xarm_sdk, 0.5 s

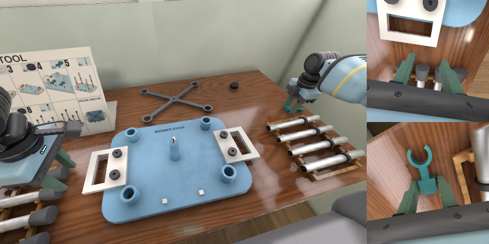R 590 -596 13, -1 -1 -100, -99 17 1, 34. L 437 222 111, -1 0 -100, -99 10 1, 45. Base. Camera 238 -19 447, 65 -16 -74, -24 -97 0
right.set_servo_cartesian([590.5, -595.8, 13.0, 179.5, -0.9, -99.8])
right.set_gripper_position(264)
left.set_servo_cartesian([437.4, 222.1, 110.7, 179.3, -0.1, -95.7])
left.set_gripper_position(346)
base.move(0.0, 0.0, 0.0)

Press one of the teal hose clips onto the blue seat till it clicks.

right.set_servo_cartesian([589.2, -589.9, 26.1, 179.5, -0.9, -100.8])
right.set_gripper_position(10)
left.set_servo_cartesian([437.4, 222.1, 110.9, 179.3, -0.1, -95.7])
